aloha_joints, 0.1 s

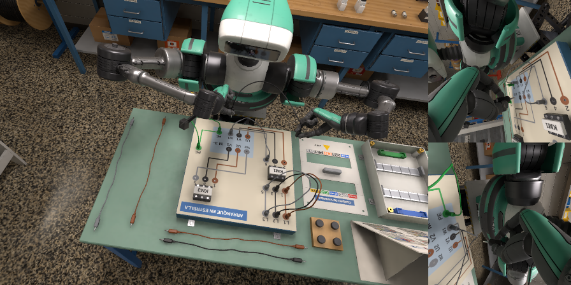R joints 137 46 -101 118 -10 90 32, 255 -36 225, -22 65 -73, -92 -38 -7, 0, tips 15 36 124, 16 57 125, 7 45 63, -10 43 56, -22 42 51. L joints 111 90 -74 123 -21 94 60, 304 208 219, 24 -62 -75, 90 42 -6, 0, tips 16 -37 124, 16 -58 125, 7 -45 63, -10 -43 56, -22 -42 51. Torso joints 182. Base. Camera 828 -68 875, -55 -1 -83, -13 99 7
[1.939, 1.579, -1.296, 2.149, -0.370, 1.637, 1.045, 0.00, 0.016, -0.037, 0.124, 0.016, -0.058, 0.125, 0.007, -0.045, 0.063, -0.010, -0.043, 0.056, -0.022, -0.042, 0.051, 2.390, 0.810, -1.760, 2.062, -0.179, 1.571, 0.559, 0.00, 0.015, 0.036, 0.124, 0.016, 0.057, 0.125, 0.007, 0.045, 0.063, -0.010, 0.043, 0.056, -0.022, 0.042, 0.051, 0.182, 0.000, 0.000, 0.000]

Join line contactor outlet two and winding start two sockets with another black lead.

[1.829, 1.632, -1.386, 2.207, -0.476, 1.565, 0.819, 0.00, 0.018, -0.050, 0.119, 0.018, -0.044, 0.120, 0.007, -0.045, 0.062, -0.010, -0.043, 0.056, -0.021, -0.042, 0.051, 2.272, 0.782, -1.848, 2.139, -0.245, 1.435, 0.485, 0.00, 0.016, 0.049, 0.120, 0.018, 0.044, 0.121, 0.006, 0.045, 0.063, -0.010, 0.044, 0.056, -0.021, 0.042, 0.051, 0.183, 0.000, 0.000, 0.000]
